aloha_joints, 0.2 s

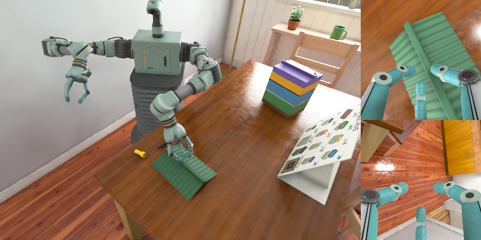R joints 107 70 -85 135 -149 100 -83, 504 -326 202, 76 -7 -64, 28 -87 41, 50, tips 0 -33 146, 28 17 146, -28 17 146. L joints 104 16 -111 69 -136 105 -23, 677 206 79, 32 42 -85, 75 -65 -4, 28, tips 0 27 147, 17 -9 148, -17 -10 147. Torso joints 182. Base. Camera 1248 219 807, -74 -4 -68, -8 100 3
[1.812, 0.288, -1.935, 1.197, -2.371, 1.826, -0.393, 0.20, 0.000, 0.027, 0.147, 0.017, -0.009, 0.148, -0.017, -0.010, 0.147, 1.875, 1.215, -1.489, 2.351, -2.600, 1.753, -1.456, 0.35, 0.000, -0.033, 0.146, 0.028, 0.017, 0.146, -0.028, 0.017, 0.146, 0.182, 0.000, 0.000, 0.000]

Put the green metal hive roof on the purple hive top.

[1.812, 0.288, -1.935, 1.197, -2.371, 1.826, -0.393, 0.18, 0.000, 0.036, 0.147, 0.010, -0.006, 0.147, -0.010, -0.006, 0.148, 1.875, 1.214, -1.489, 2.352, -2.600, 1.753, -1.456, 0.35, 0.000, -0.033, 0.147, 0.029, 0.017, 0.147, -0.029, 0.017, 0.147, 0.182, 0.000, 0.000, 0.000]
